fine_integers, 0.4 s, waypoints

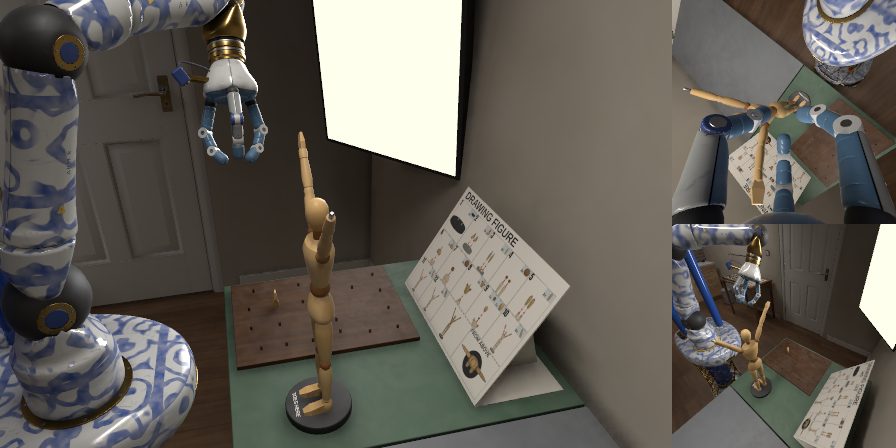R 343 160 505, -2 -53 -85, -9 85 -52, 34, tips 0 -25 146, 22 13 146, -22 12 146. Base. Camera 334 -671 828, 18 85 -49, 98 -21 -2
34324,15973,50507,1206,-29811,8458,3423,0,-2525,14632,2158,1262,14649,-2182,1240,14632,0,0,0

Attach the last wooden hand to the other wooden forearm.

34468,16490,50294,1205,-29812,8457,4359,0,-3026,14632,2558,1462,14649,-2582,1540,14632,0,22,0
